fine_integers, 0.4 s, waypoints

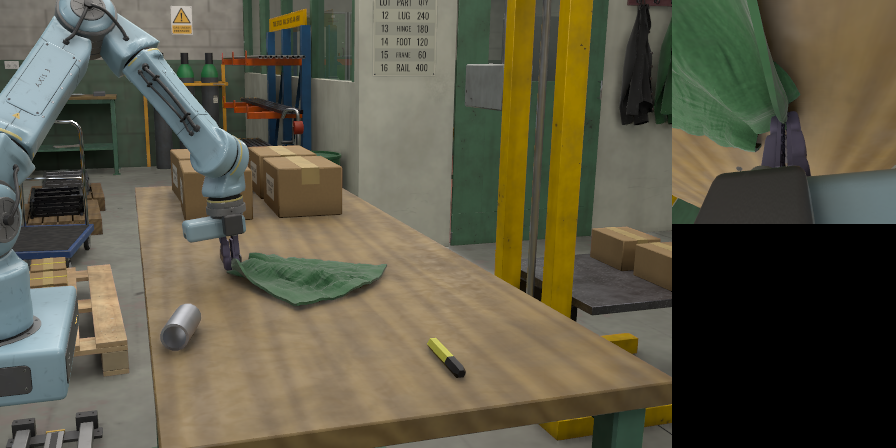R 456 131 16, 9 0 -100, -99 -14 -8, 3. Base. Camera 285 -1154 369, 27 94 -21, 96 -27 0
45645,13069,1644,-23266,20239,-987,309,0,0,0

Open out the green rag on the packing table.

45645,12752,2154,-23717,19738,-836,34,0,21,0
